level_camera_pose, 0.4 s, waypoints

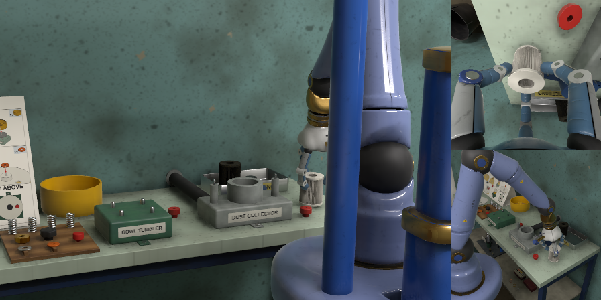R 215 453 1737, -4 97 25, -99 -7 12, 50, tips 0 -31 146, 29 17 146, -30 17 146. Base. Camera 521, 0 22 98, 100 -1 0
R554613684496597525401493512050t500500500i500500500m500500500 B500500500

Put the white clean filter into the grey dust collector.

R548595681496597525401493512036t500514495i481489492m518489493
